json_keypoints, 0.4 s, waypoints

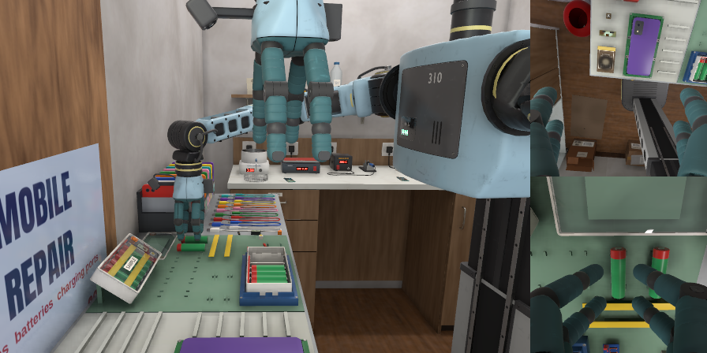R 533 -235 50, 0 0 -100, -9 -100 0, 27, tips 19 -22 131, 19 22 131, -19 22 131, -19 -21 131. L 402 250 315, 0 0 -100, 0 -100 0, 112, tips 19 66 131, 19 -66 131, -19 -66 131, -19 66 131. Base. Camera 467 617 351, -12 -97 -20, -99 12 1
{"right": {"points": [533.7, -235.1, 169.9, 535.3, -211.8, 49.8, 531.3, -258.6, 49.9], "thumb": [18.7, -21.7, 130.9], "index": [18.6, 21.5, 130.7], "middle": [-18.6, 21.5, 130.9], "ring": [-18.6, -20.7, 131.5]}, "left": {"points": [402.2, 250.0, 434.5, 402.0, 184.2, 314.5, 402.0, 315.9, 314.6], "thumb": [18.6, 66.1, 131.0], "index": [18.6, -66.1, 131.0], "middle": [-18.6, -66.1, 131.0], "ring": [-18.6, 66.1, 131.0]}, "base": [0.0, 0.0, 0.000]}

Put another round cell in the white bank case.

{"right": {"points": [533.9, -234.7, 139.1, 535.6, -211.6, 19.0, 531.5, -258.5, 19.2], "thumb": [18.7, -21.3, 130.9], "index": [18.6, 21.2, 130.9], "middle": [-18.6, 21.2, 130.8], "ring": [-18.6, -20.3, 131.3]}, "left": {"points": [402.5, 249.7, 434.3, 402.4, 183.9, 314.3, 402.4, 315.6, 314.4]}}
